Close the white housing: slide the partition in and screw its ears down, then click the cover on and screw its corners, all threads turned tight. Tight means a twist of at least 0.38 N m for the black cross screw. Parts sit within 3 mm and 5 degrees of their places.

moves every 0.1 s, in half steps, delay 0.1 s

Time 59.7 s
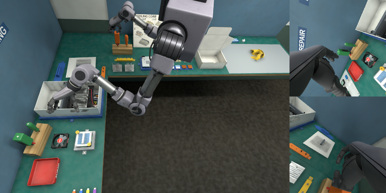C557 R462699528499600501400499498008t515530608i522562610m505544574r489540566l473537560e554683499 L413682344497582443600500494096t515512623i526395624m505394625r484394622l460398603e505681351

B496507455
B497506463
B498505470
B498503478
B499502485
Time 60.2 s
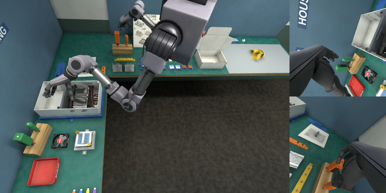C557 R478699536500600501401499511008t515530608i522562610m505544574r489540566l473537560e565683496 L405682360489582444598500481096t515512623i526395624m505394625r484394622l460398603e497681355

B499501493
hold
hold
hold
hold
R500502500 L500502500
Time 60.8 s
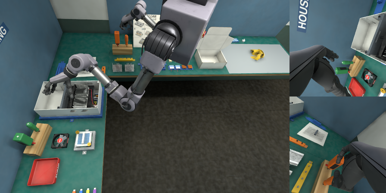C557 R479699537500600501401500513008t515530608i522562610m505544574r489540566l473537560e566683495 L404682362488582444598500479096t515512623i526395624m505394625r484394622l460398603e497681355

R500512500e500512500 L500512500e500512500
R500526500e500528500 L500526500e500526500
R501540498e500540500 L500540500e500540500
R500550500e502544497 L500550500e504546500
R500554500e502544497 L500554500e506546499
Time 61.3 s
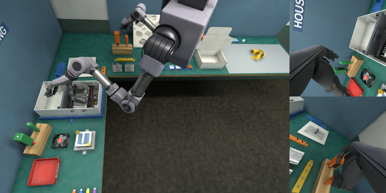C557 R479707537500600501401500513008t515530608i522562610m505544574r489540566l473537560e566690495 L404690362488582444598500479096t515512623i526395624m505394625r484394622l460398603e497688355

R500548500e501544498 L500548500e503544499
R500542500e500544500 L500542500e500544500
R500542500e500544500 L500542500e500544500
R500542500e502542501 L500542500e500542500
R500544500e500542500 L500544500e500542500
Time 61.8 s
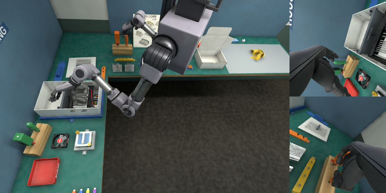C557 R479718537500600501401500513008t515530608i522562610m505544574r489540566l473537560e566699495 L404701362488582444598500479096t515512623i526395624m505394625r484394622l460398603e497698355

R500540500e500540500 L500540500e500540500
R500538500e500540500 L500538500e498540499
R500530500e498540503 L500530500e496540500
R500518500e497530505 L500518500e493530500
hold
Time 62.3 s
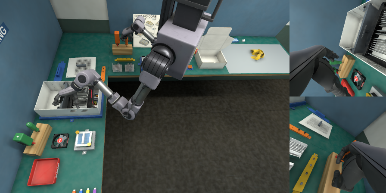C557 R480728537500600501401500513008t515530608i522562610m505544574r489540566l473537560e566712495 L404711362488582444598500479096t515512623i526395624m505394625r484394622l460398603e497710355

hold
hold
hold
L498500499
L488496490t500497501i500503501m500504500r500504500l501503501
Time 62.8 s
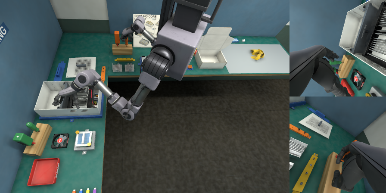C557 R480728537500600501401500513008t515530608i522562610m505544574r489540566l473537560e566712495 L404711362488582444598500479096t515512623i526395624m505394625r484394622l460398603e496710355

L473490475500498500500t500493501i499507501m500507500r501507500l501505503
L452484457500496500500t500490501i499510501m500510500r501510500l501507503
L436478444500494500500t500490500i499510500m500510500r501510500l501505503
L427474436500494500500t500490500i499509500m500511500r501510500l501505502
R500500500 L427474436502494501500t500490500i499509500m500511500r501510500l501506502
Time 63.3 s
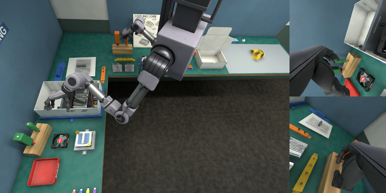C557 R479728537500600501401500513008t515530608i522562610m505544574r489540566l473537560e566712495 L393707352491582444598499483078t515500624i525407626m505406625r485406622l462406607e488704346

L429474437502494501500t500494500i500504500m500505500r500505500l502508502
L425474435500494500500t500495500i500503500m500504500r500504500l501507501
L424474434500494500500t500494500l501504501
L425474435t501480498i499509499m500506499
L427476436499496502500t500501500i500501500m500501500
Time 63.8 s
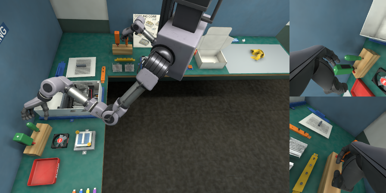C557 R479728537500600501401499513008t515530608i522562610m505544574r489540566l473537560e566712495 L374700335494583444599499488058t515488624i524415626m505416625r486415622l464415609e473692339

L427476436499494502500t499506500i500499500m500499500
L426478438501494503500
L431484441499496502500
L447508454499496502500
L465534473t500501500
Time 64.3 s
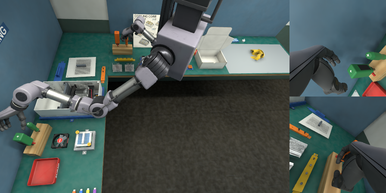C557 R479728537500600501401500513008t515530608i522562610m505544574r489540566l473537560e566712495 L355695318497583444600499493059t515490624i524416626m505416625r486415622l464415610e459679343

L484548487
L495546497
L499528502
L501510503500500500500
hold
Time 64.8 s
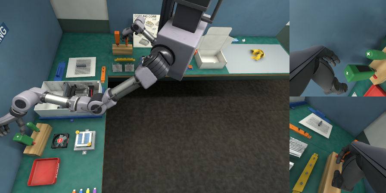C557 R480728537500600501401500513008t515530608i522562610m505544574r489540566l473537560e566712495 L352704316497583444600500494060t515491624i524416626m505416625r486415622l464415610e456678346

L500500500
L500504500
L500518500
L499536502
L499560502499500502500
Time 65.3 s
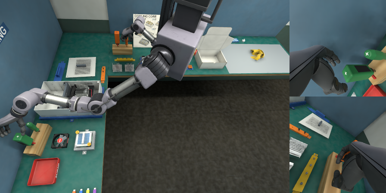C557 R480728537500600501401500513008t515530608i522562610m505544574r489540566l473537560e566712495 L352708316497583444600500494060t515491624i524416626m505416625r486415622l464415610e457678347

L501578503
L502582501
L500572500
L498550499
L499532502
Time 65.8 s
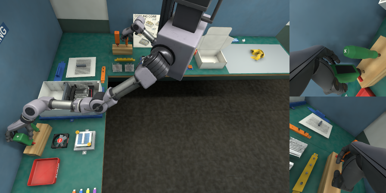C557 R480728537500600501401500513008t515530608i522562610m505544574r489540566l473537560e566712495 L352725316497583444600500494060t515491624i524416626m505416625r486415622l464415610e457681350

L500512500
L500504500
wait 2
Lt500496500i500503500m500503500r500503500l501502500
Lt500495500i500505500m500505500r500505500l501504500
Lt500495500m500505500r500505500
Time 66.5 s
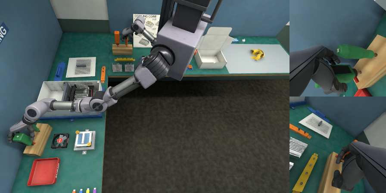C557 R480728537500600501401500513008t515530608i522562610m505544574r489540566l473537560e566712495 L352728316496583444600500494054t515488624i524419626m505419625r486418622l465418610e457681352

Lt500496500i500505500m500505500r500505500l501503500
Lt500496500i500505500m500505500r500505500l501503500
Lt500496500i500505500m500505500r500505500l501503500
Lt500496500i499505500m500505500r500505500l501503500
Lt500496500i499506500m500505500r500505500l501503500
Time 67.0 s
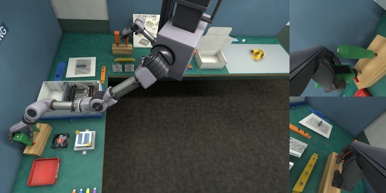C557 R480728537500600501401500513008t515530608i522562610m505544574r489540566l473537560e566712495 L352728316496583444600500494041t515482624i523426626m505426625r487426622l466423610e457681352

Lt500496500i499506500m500499500r500505500l501503500
Lt501490499i500505499m500502500r500505500l501505500
Lt503468491i499515496m500508498r500504499l501507500
Lt506451478i498525491m500514495r501508498
Lt506448473i498529489m500514494r501509498
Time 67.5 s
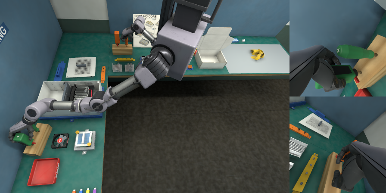C557 R480728537500600501401500513008t515530608i522562610m505544574r489540566l473537560e566712495 L352728316496583444600500494036t515479624i523428626m505428625r487428622l467430610e457681352

Lt507447473i497532488m500517494l500504499
Ll500504499
Lr501509497
Lt507447472l500502500
L500492500
L500478500
L498454499
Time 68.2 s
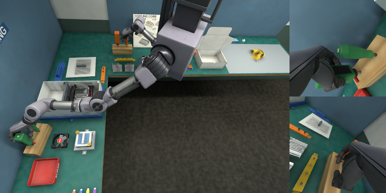C557 R480728537500600501401500513008t515530608i522562610m505544574r489540566l473537560e566712495 L352727316497583444600500494035t515478624i523428626m505428625r487429622l468432609e457681351

L497428498
L497414498
L498414499
L497424501
L499442502
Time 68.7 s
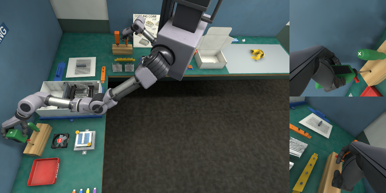C557 R480728537500600501401500513008t515530608i522562610m505544574r489540566l473537560e566712495 L352709316496583444600500494035t515479624i523428626m505428625r487429621l468432609e457679347

L499464502
L500484500
hold
Lt506447472r501508498l499503500
hold
L499490502498500499500
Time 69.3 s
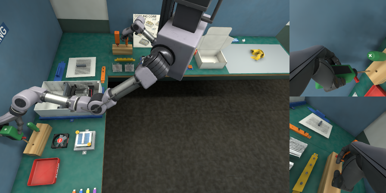C557 R480728537500600501401500513008t515530608i522562610m505544574r489540566l473537560e566712495 L352703316496583444600500494035t515479624i523428626m505428625r487429621l468432609e456677346

L500478504499500497500
L512462515500500496500
L531450525500500496500l499503500
L548448540500502496500l499503500
L555456555l499503500
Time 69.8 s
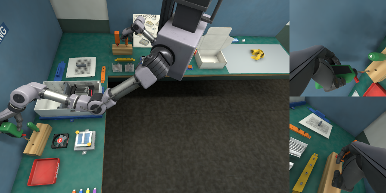C557 R479728537500600501401500513008t515530608i522562610m505544574r489540566l473537560e566712495 L355696319498583444600498494035t515479624i523428626m505428625r487429621l468433610e457677345

L553468570501506498500l499503499
L544482583501510498500l499503499
L537492590501512498500l499503500
L531494596500512500500l499502500
L528496597500514500500l499502500
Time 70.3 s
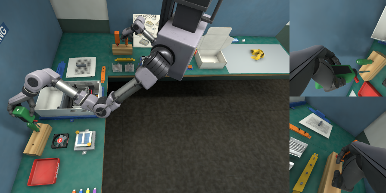C557 R480728537500600501401500513008t515530608i522562610m505544574r489540566l473537560e566712495 L368689340495583444599497486035t515479624i523428626m505428625r487429621l468433609e463687350

L528496599500514500500l499503500
L529498595501514498500l499503500
L527500591501512498500l499503500
L523506579500510500500l499503499
L517514561500506500500l499503499
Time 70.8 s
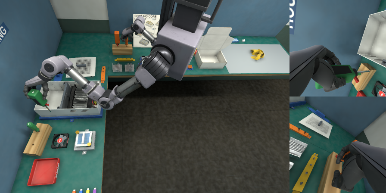C557 R480728537500600501401500513008t515530608i522562610m505544574r489540566l473537560e566712495 L375689365488583446597497474035t515479624i523428626m505428625r487429621l468433610e466694368

L514520545l499503500
L506518528l498502500
L503512514l498502500
Ll498502500
Ll498502500
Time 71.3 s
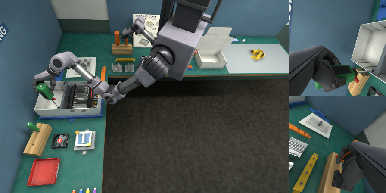C557 R480728537500600501401500513008t515530608i522562610m505544574r489540566l473537560e566712495 L378693373487583446596497473035t515479624i523428626m505428625r487429621l468433609e469696374

Ll498503500
L499498502l498503500
L499500502l498503500
L497508501l498503500
L497514501501502498500l498503499
L500516500t505447472l498503499
L500516500l498502500
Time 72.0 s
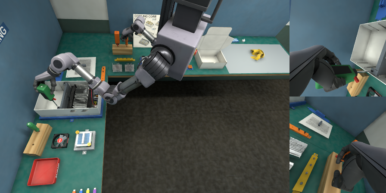C557 R480728537500600501401500513008t515530608i522562610m505544574r489540566l473537560e566712495 L378695374487583446596497472035t515479624i523428626m505428625r487429621l468433609e470697373

L500522500l498502500
L500522500t506447472l498502500
L502526501i497531488r501508498l498503500
L504528500499500497500t509447472i498530488m500516495l498503500
hold
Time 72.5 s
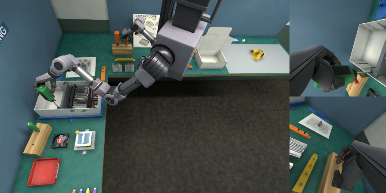C557 R479728537500600501401499513008t515530608i522562610m505544574r489540566l473537560e566712495 L377697374486583446596498472035t511479624i523430625m505428625r487428622l467430609e471698373

Lr501507498
L508528498
hold
hold
hold
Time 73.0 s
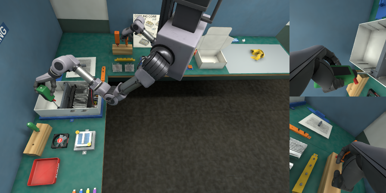C557 R479728537500600501401499513008t515530608i522562610m505544574r489540566l473537560e566712495 L376698374486583446596498472035t511479624i523430625m505428625r487427621l467430609e472698373

L507528497
hold
hold
L508526498
hold
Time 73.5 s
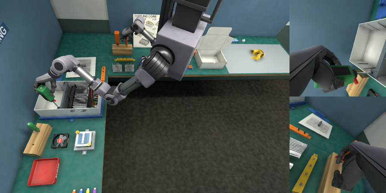C557 R479728537500600501401499513008t515530608i522562610m505544574r489540566l473537560e566712495 L376698374486583446596498472035t511479624i523430625m505428625r487427621l467430609e472698373

hold
hold
hold
hold
hold
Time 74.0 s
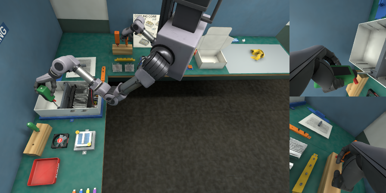C557 R479728537500600501401499513008t515530608i522562610m505544574r489540566l473537560e566712495 L377698374486583446596498472035t511479624i523430625m505428625r487427621l467430609e472698373

hold
hold
L506522499
L506522499
L508522498
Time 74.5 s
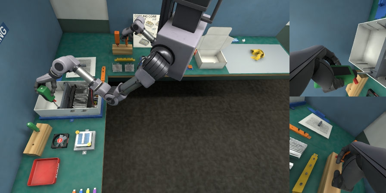C557 R479728537500600501401499513008t515530608i522562610m505544574r489540566l473537560e566712495 L376699374486583446596498472035t511479624i523430625m505428625r487427621l467430609e472698373

L508522498
hold
L506522499
Li497532488m500517494
Li497532488l500503500
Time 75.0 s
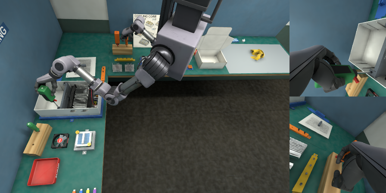C557 R479728537500600501401499513008t515530608i522562610m505544574r489540566l473537560e566712495 L377699374487583446596498473035t515477624i523427626m505428625r487428621l467431609e472698374

hold
L506522499499502497500
L504514498499494497500
L503506499501486498500
L500498500501478498500
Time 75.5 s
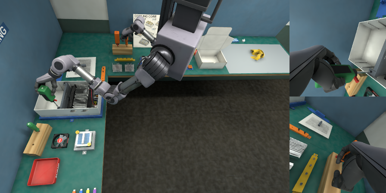C557 R479728537500600501401500513008t515530608i522562610m505544574r489540566l473537560e566712495 L377699374491583445598497479035t515478624i523427626m505428625r487428621l467431610e471697375

L498490499501472498500
L496488500500476500500
L496490500500484500500t507449473l500504499
L497496501500490500500
L497496501500492500500
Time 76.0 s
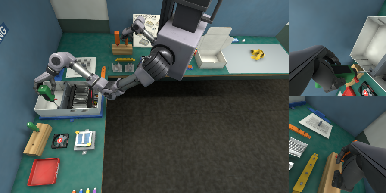C557 R480728537500600501401500513008t515530608i522562610m505544574r489540566l473537560e566712495 L377697374501583445600496496035t516478624i523427626m505428625r487428621l468432609e468694380

L499496502500494500500
L500496500500496500500
hold
hold
hold
L501484506499500502500
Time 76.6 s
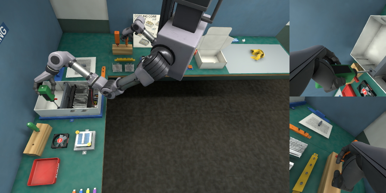C557 R480728537500600501401500513008t515530608i522562610m505544574r489540566l473537560e566712495 L377697374503584445600496500035t516478624i523427626m505428625r487428621l468433609e467693381

L505472515500502504500
L504464538501504506500
L502468563500508504500
L496476588501510503500
L490488603500510500500
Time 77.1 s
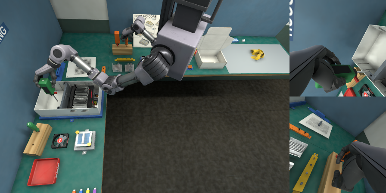C557 R480728537500600501401500513008t515530608i522562610m505544574r489540566l473537560e566712495 L377690386497584445600500495035t516478624i523427626m505428625r487428621l468433609e467691391

L490492608500512500500
L490494608499512502500t505448473l500502500
L490496603500510500500
L490498601500510500500
L491506580500508500500
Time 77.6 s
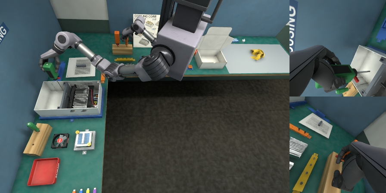C557 R480728537500600501401500513008t515530608i522562610m505544574r489540566l473537560e566712495 L375689411493583445599500487035t516478624i523427626m505428625r487428621l468432609e468684407

L494516561502506501500
L496520540
L496514524
L498508511500500500500
hold
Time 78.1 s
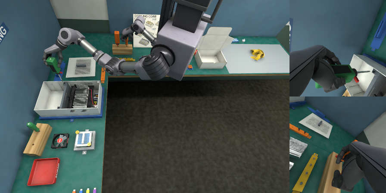C557 R480728537500600501401500513008t515530608i522562610m505544574r489540566l473537560e566712495 L373693424491584446599500483035t516478624i523427626m505428625r487428621l468432609e469680414

hold
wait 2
L500506500499496497500
L498512499499494497500
L498514499499494497500
L499514502
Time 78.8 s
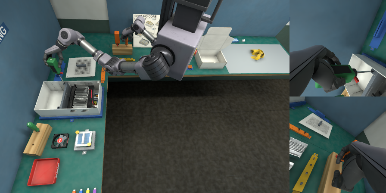C557 R480728537500600501401500513008t515530608i522562610m505544574r489540566l473537560e566712495 L373695424494584446599498486035t515478624i523427626m505428625r487428621l468432609e469679414

L499520502
L499524502
L501524498
L504528498l500503500
L507528497
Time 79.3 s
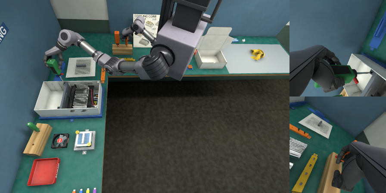C557 R479728537500600501401499513008t515530608i522562610m505544574r489540566l473537560e566712495 L372697424494584446599499487035t512478624i523429625m505428625r487427621l467431609e469679414

L508528498
L508528498
hold
L508528495
hold
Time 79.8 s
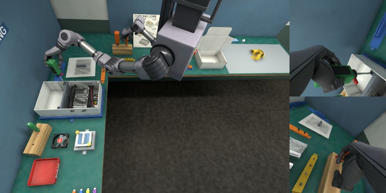C557 R479728537500600501401499513008t515530608i522562610m505544574r489540566l473537560e566712495 L372698424493583445599499487035t511478624i523429625m505428625r487427621l467430610e469679414

L508528495
hold
L509528497
hold
hold
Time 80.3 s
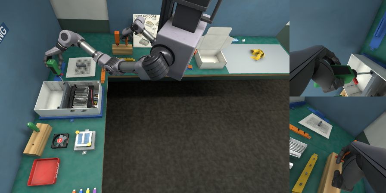C557 R479728537500600501401499513008t515530608i522562610m505544574r489540566l473537560e566712495 L372698424493584445599499487035t511478624i523429625m505428625r487427621l467430610e469680414

hold
hold
hold
hold
hold
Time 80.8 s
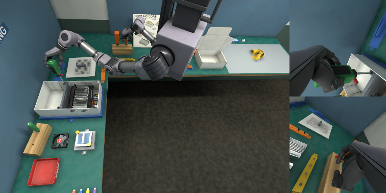C557 R479728537500600501401499513008t515530608i522562610m505544574r489540566l473537560e566712495 L372698424493584445599499487035t511478624i523429625m505428625r487427621l467430610e469680414

L507524497
hold
L507524497
hold
L507524497
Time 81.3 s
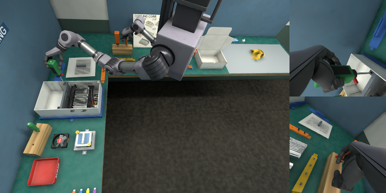C557 R479728537500600501401499513008t515530608i522562610m505544574r489540566l473537560e566712495 L372699424493584445599499487035t511478624i523429625m505428625r487427621l467430610e469680414

L507524497
hold
hold
hold
hold
